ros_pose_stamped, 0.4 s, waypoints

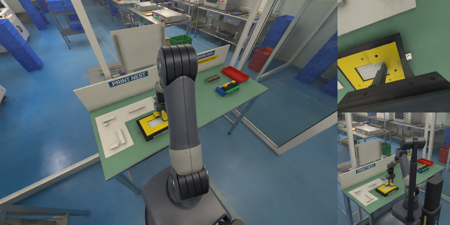R 477 -130 57, -1 0 -100, -1 -100 0, 40. Base. Camera 8 113 692, 56 -33 -76, -51 -86 0
pose: {position: {x: 0.4773, y: -0.1300, z: 0.0566}, orientation: {x: 1.000, y: -0.004, z: -0.004, w: 0.001}}
gripper: {position: 0.0403}
base: {forward: 0.0000, left: 0.0000, turn_left: 0.000}

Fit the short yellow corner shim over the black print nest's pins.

pose: {position: {x: 0.4773, y: -0.1300, z: 0.0546}, orientation: {x: 1.000, y: -0.004, z: -0.004, w: 0.001}}
gripper: {position: 0.0309}
base: {forward: 0.0002, left: -0.0006, turn_left: 0.000}
